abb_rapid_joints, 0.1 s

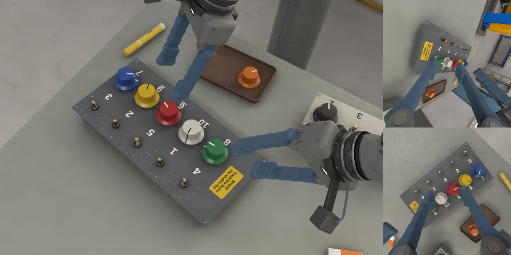R joints 89 -1 -83 59 105 -120 134, 671 18 206, 29 -21 -93, -58 -82 0, 60. L joints 70 31 -51 49 132 -100 49, 713 204 180, 11 -71 -70, 10 -69 72, 40. Camera 1045 303 815, -43 -28 -86, -59 81 3
T_ROB_R: MoveAbsJ [88.6,-1.3,-83.1,58.9,104.8,-119.6,133.5], vmax, fine, tool0;
T_ROB_R: g_MoveTo 59.9;
T_ROB_L: MoveAbsJ [69.8,30.8,-50.8,48.7,131.9,-99.7,49.4], vmax, fine, tool0;
T_ROB_L: g_MoveTo 40.0;

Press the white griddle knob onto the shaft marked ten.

Stop;
